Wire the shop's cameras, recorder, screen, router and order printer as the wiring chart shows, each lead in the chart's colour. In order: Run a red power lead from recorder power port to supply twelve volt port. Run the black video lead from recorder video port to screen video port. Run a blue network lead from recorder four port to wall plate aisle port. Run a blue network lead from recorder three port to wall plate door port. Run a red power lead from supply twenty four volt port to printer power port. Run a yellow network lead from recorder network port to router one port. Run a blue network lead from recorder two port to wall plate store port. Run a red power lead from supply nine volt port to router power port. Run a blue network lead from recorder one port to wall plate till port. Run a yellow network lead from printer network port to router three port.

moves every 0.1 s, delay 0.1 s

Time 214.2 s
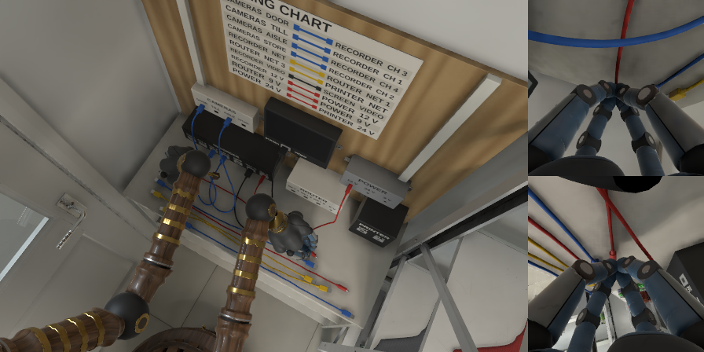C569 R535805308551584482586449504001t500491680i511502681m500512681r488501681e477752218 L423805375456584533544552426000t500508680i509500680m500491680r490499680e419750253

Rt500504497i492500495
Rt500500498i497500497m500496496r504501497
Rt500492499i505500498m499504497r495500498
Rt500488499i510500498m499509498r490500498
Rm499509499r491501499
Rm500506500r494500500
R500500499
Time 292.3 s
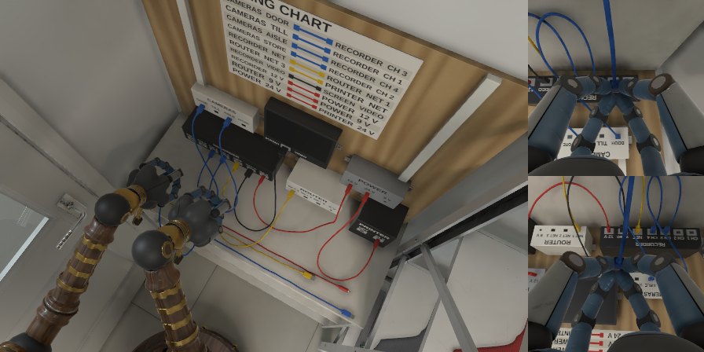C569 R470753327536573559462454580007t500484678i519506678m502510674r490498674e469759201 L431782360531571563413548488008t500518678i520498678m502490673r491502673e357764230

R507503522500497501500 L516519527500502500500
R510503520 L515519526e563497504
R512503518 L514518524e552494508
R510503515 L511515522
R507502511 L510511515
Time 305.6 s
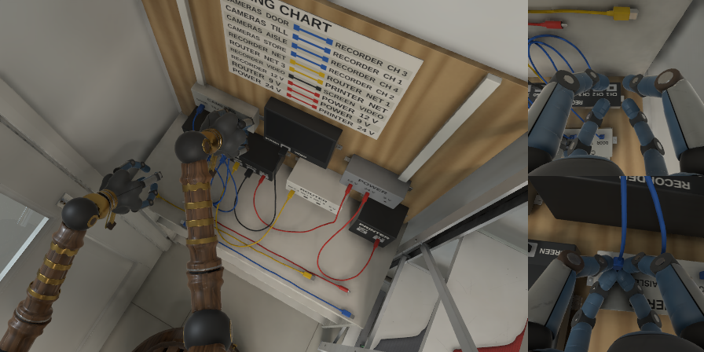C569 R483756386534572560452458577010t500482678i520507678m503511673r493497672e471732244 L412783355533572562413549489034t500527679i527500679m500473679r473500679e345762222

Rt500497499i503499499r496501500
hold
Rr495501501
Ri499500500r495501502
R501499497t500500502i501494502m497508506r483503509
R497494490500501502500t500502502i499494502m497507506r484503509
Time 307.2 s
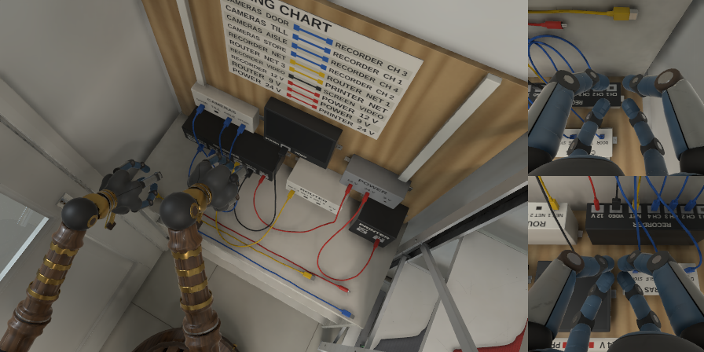C569 R479752346533572562461451578016t500482678i518500677m500517678r482500677e472754213 L412783355533572561413549489034t500527679i527500679m500473679r473500679e345762221

R523507450i501500501 L501499498500499500500t500498500i497500500m500503500r504500500
R526508452499504500500 L503499497500496500500t500495500i495500500m500505500r506500500
R528510454499507500500 L505499495500492500500i494500500m500505500r506500500
R529511458499511500500 L508499493499489500500t500495500i495500500m500505500r504500499
R530512463499515500500 L511499492499487500500t500497499i495500498m500505498r505500498
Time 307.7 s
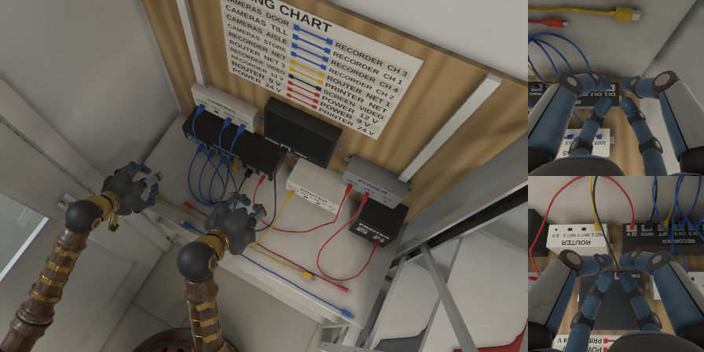C569 R492756320535572560465451580020t500480679i520500679m500520679r481500679e476762190 L413783354529572563414549484026t500523679i523500679m500477679r478500679e346762221

R527511472498518501500 L512499491499484501500t500498500i499500500m500502500r501500500
R523510480498519501500 L513499491499482501500
R522509484499519500500 L515499492499482501500
R522509485499519500500 L515499491499482501500
R521509485499519501500 L515499490499482500500
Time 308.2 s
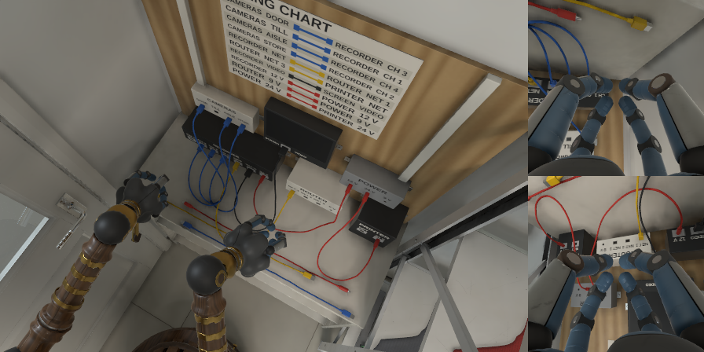C569 R507762305551573545492452587020t500480679i520500679m500520679r481500679e477764184 L419783350509573567423548458020t500520679i520500679m500480679r480500679e355764222

R521509484499519501500 L514499491498482500500
R521509484499519501500 L514499491498481500500
R521508485499519501500 L515499491499481500500
R522508485499518501500 L514499491499482501500
R522509485499518501500 L514500491498482500500
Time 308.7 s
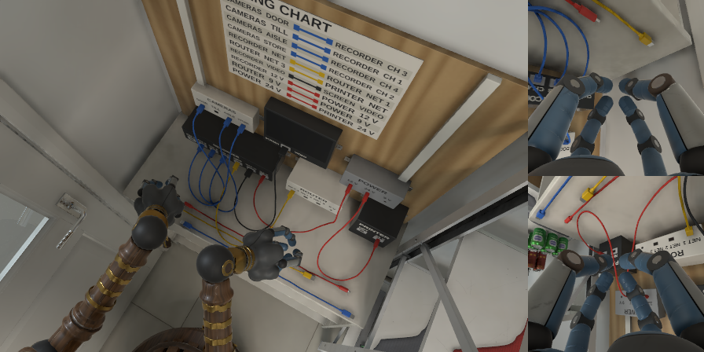C569 R520768297562575523525453585020t500480679i520500679m500520679r481500679e478763188 L426783346486575565443548433020t500520679i520500679m500480679r480500679e371765226

R522511486500518502500 L514501492498482499500
R522512487501518502500 L514502493498482498500
R522514488503518503500 L514504494499482497500
R522517488504518504500 L514507495499483495500
R522519490505516504500 L514509496499484493500
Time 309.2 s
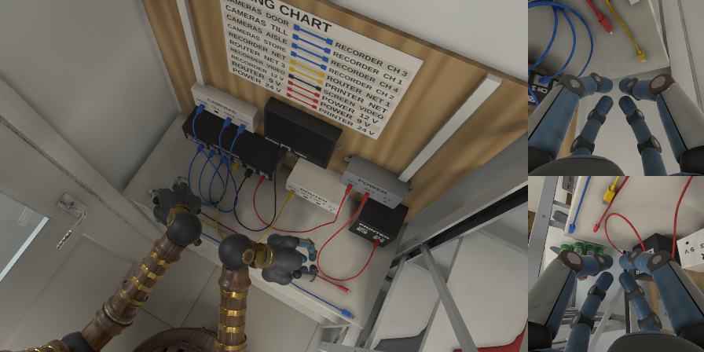C569 R532775289563577502554453570020t500480679i520500679m500520679r481500679e479762192 L433784342468577555471547417020t500520679i520500679m500480679r480500679e389764231

R523521492507516503500 L513511497500484492500
R522523493509515503500 L513513498501485491500
R521524493509514503500 L513514498502486491500
R520523494509513503500 L512513498502488491500
R518520494508512502500 L511511498502489491500e511498499
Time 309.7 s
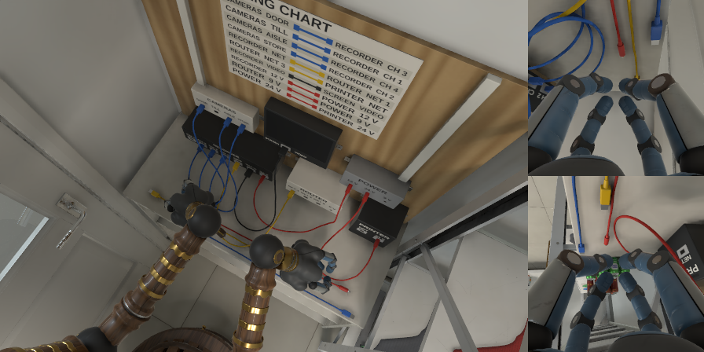C569 R545788285557582494575450543020t500480679i520500679m500520679r481500679e482762192 L441791341465582546505550414020t500520679i520500679m500480679r480500679e398762233

R514516495507509501500 L508509499502491493500
R511512496506506501500 L506507499502493495500
R506507497503504501500 L503503499
R501501498501501500500
hold
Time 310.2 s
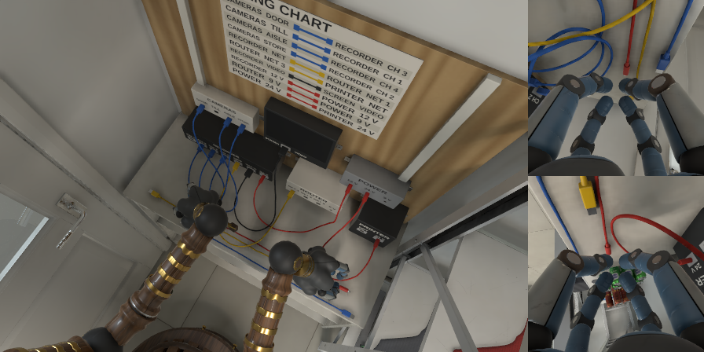C569 R552796283554584494582449524020t500480679i520500679m500520679r481500679e483762191 L445796340467584543523552418020t500520679i520500679m500480679r480500679e402761233

hold
L499500499
hold
R499500500 L499500499
R498499500 L498500499
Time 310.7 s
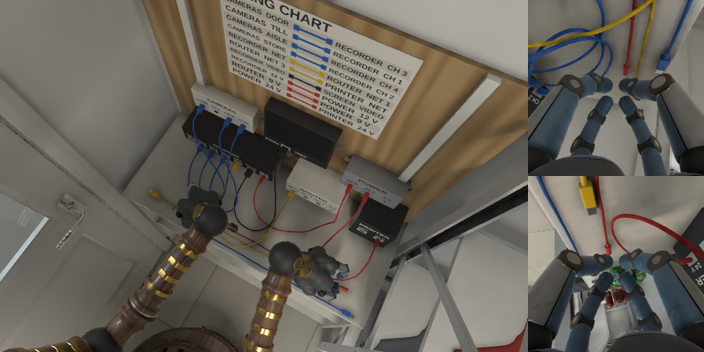C569 R552796283554584495582449524020t500480679i520500679m500520679r481500679e483762190 L445796340467584543523552417020t500520679i520500679m500480679r480500679e402761233

hold
R499499499
hold
hold
R504505496 L495508501
R509511493500499500500 L491518503
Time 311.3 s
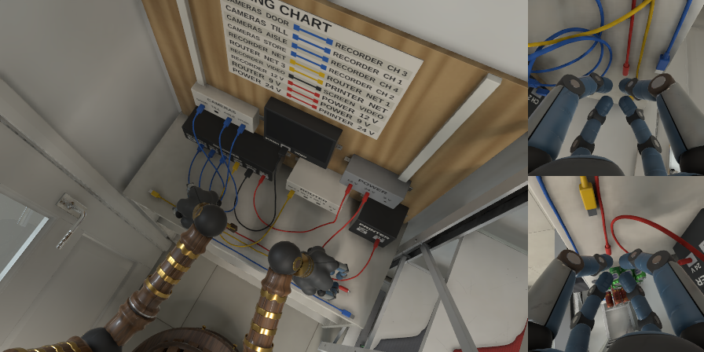C569 R552796283554584495582449525020t500480679i520500679m500520679r481500679e483762190 L445797340467584543523552417020t500520679i520500679m500480679r480500679e401761233

R512516491501497500500 L490524503500501500500
R513518491501497500500 L491525502
R511519492 L494521501
R507518495500499500500 L498515500
R502515497 L500508499
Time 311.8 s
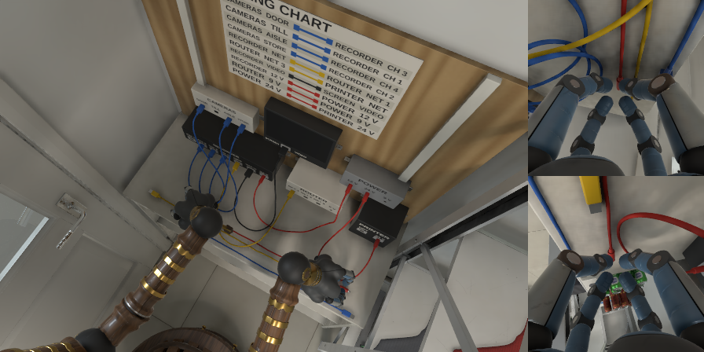C569 R558805279554584496582449527020t500480679i520500679m500520679r481500679e484763186 L441809342467584543522551417020t500520679i520500679m500480679r480500679e397762232

R500511498501499500500
R499505499
hold
hold
hold
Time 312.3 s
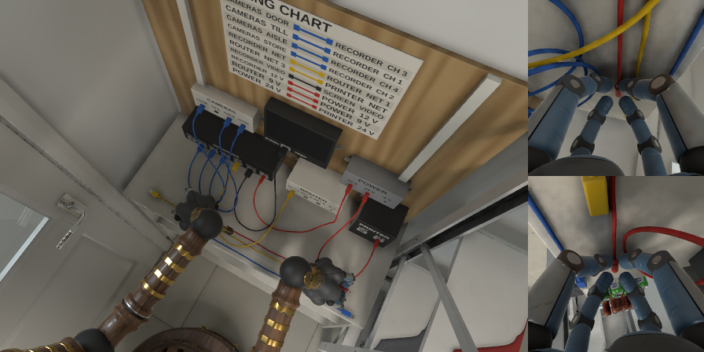C569 R559811279554584497581449527020t500481679i520500679m500520679r481500679e484764184 L441811342467584543522551417019t500519679i520500679m500480679r480500679e396762232

hold
hold
L499498499
hold
hold
hold
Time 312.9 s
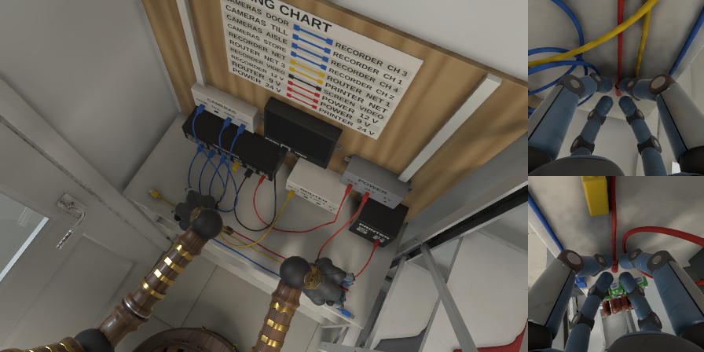C569 R559811279554584497581449527020t500481679i520500679m500520679r481500679e484764184 L441811342467584543522551417019t500519679i520500679m500480679r480500679e396762232

hold
Rt500503500i497500500m500498500r502500500 L499500499t500498501i496500500m500504500r504500500
Rt500505500i495500500m500496500r504500500 Lt500495501i494500500m500506500r506500500
Rt500505500i494500500m500495500r505500500 Lt500495500i494500500m500506500r506500500
Rt500505500i494500500m500495500r505500500 Lt500493499i493500499m500506499r506500499
Rt500505500i494500500m500495500r505500500 Lt500494499i493500499m500506499r506500499
Rt500505500i494500499m500495500r505500500 Lt500495500i494500500m500506500r506500500
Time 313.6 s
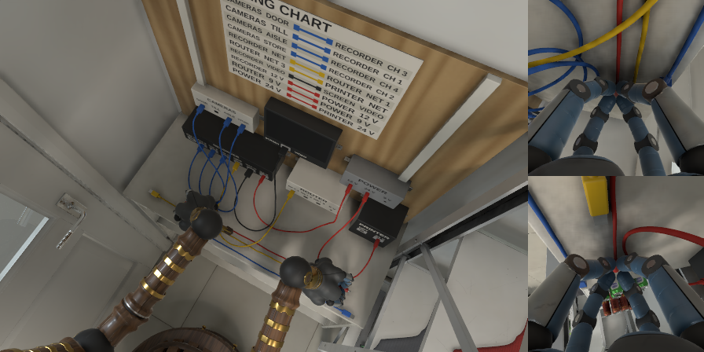C569 R559811279554584497581449527008t500487679i514500680m500515679r486500679e484764184 L441811342467584543522551417006t500512679i513500679m500487679r487500679e396762232

Rt500506500i493500499m500495500r505500500 Lt500494499i493500499m500506499r506500499
Rt500506499m500494499r506500499 Lt500497499i495500498m500504498r504500498
Rt500504498i495500498m500496498r504500498 Lt500493497i491500495m500509495r509500495
Rt500507496i490499495m500491496r509499496 Li491500495
hold
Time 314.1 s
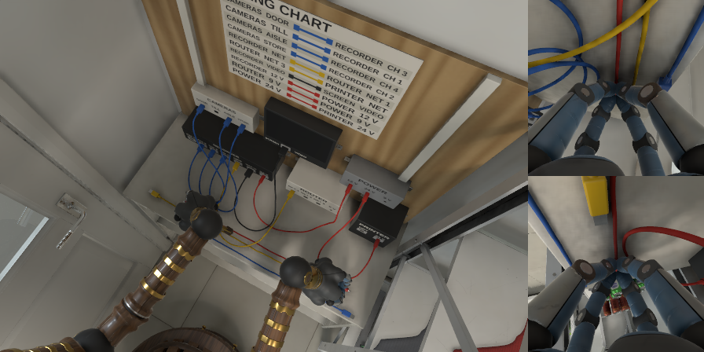C569 R559811279554584497581449527003t500490681i512501681m500512680r488501680e484764184 L441811342467584543522551417002t500510680i511500680m500488680r488499680e396762232

hold
Lt500495497
Ri491500495 Li492500496r508500496
Rr508500495
Lt500495497
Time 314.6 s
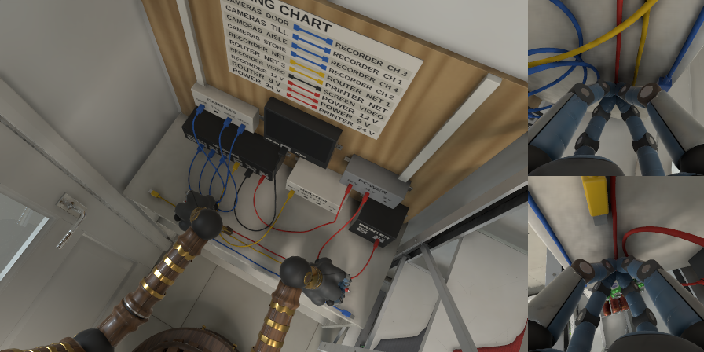C569 R559811279554584497581449527002t500490680i511500681m500512681r489500681e484764184 L441811342467584543522551417002t500510680i511499681m500488680r488499680e396762232

Rm499493496r507500496 Lm499508496
Rt500506496i492501495 Li493499496
hold
Rr507500496
Lt500496497r507501496
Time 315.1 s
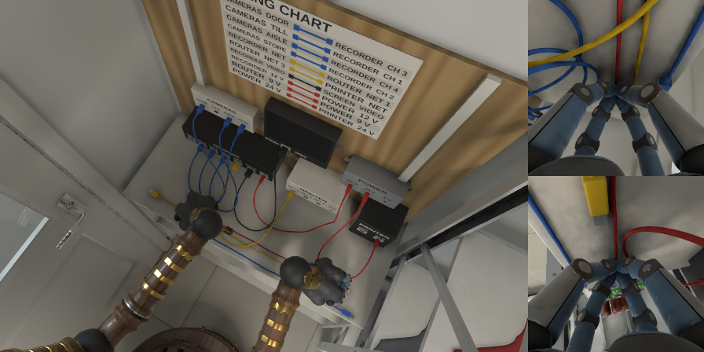C569 R559811279554584497581449527002t500490680i511501680m500512680r488501680e484764184 L441811342467584543522551417002t500510680i511499680m500488680r488499680e396762232

Rt500505497r507501496 Lm500507496
Ri493501496
hold
hold
Rm500494496
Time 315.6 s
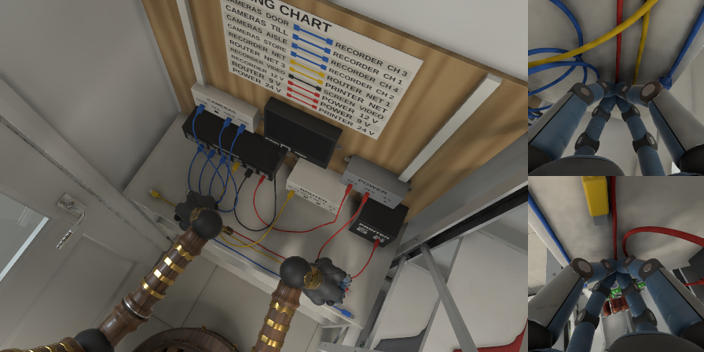C569 R559811279554584497581449527002t500490680i511501680m500512680r488501680e484764184 L441811342467584543522551417002t500511679i511499680m500489680r489500680e396762232

Rr506500496 Li494499496
Ri493501496 Lm499507496r506500496
hold
Rr506500497 Lm499506496
Rt500504497 Li494500497
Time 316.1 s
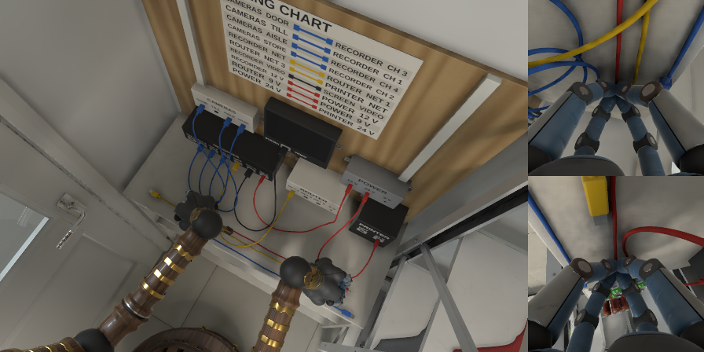C569 R559811279554584497581449527002t500490679i511501680m500512680r488501679e484764184 L441811342467584543522551417002t500510679i511499680m500489680r488500680e396762232

hold
Ri494502497 Lt500496498
Li494499497r506500497
Ri494501497
Rt500503498i495501497m500495497r505500497 Lt500498498i496499497m500505497r505500497
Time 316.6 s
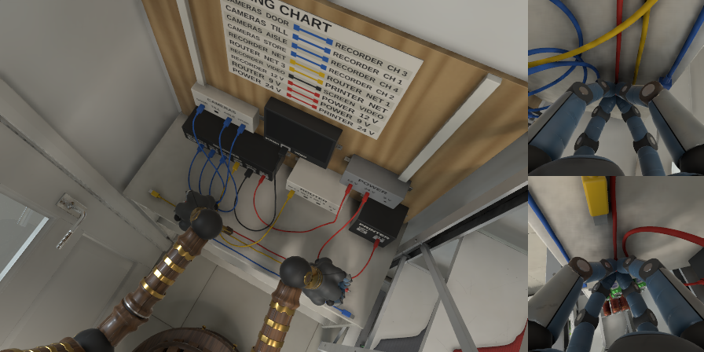C569 R559811279554584497581449527003t500490679i511501680m500512680r488501680e484764184 L441811342467584543522551417002t500511679i511499680m500488679r488500679e396762232

Rt500497499i502501498m499501498r499500498 Lt500503498i502499498m500499498r499501498
Rt500491499i508501499m499507499r493500499 Lt500508499i508499499m500493499r493501499
Rt500490500i510501500m499508500r491500500 Lt500509500i509499500m500491500r491500500
Ri507500501m500506501r494500501 Li507500501m500493501r493500501
Rt500498501 Lm500497501r497500501
